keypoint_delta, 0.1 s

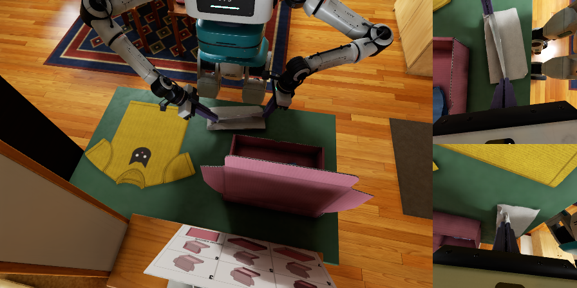R -51 850 599, 67 74 -2, 3 0 100, 2. L 164 851 610, -28 96 1, 2 0 100, 2. Base. Camera 903, -4 87 49, 100 5 0

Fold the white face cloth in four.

R499509513499501505498501496 L502511514502501496502501505
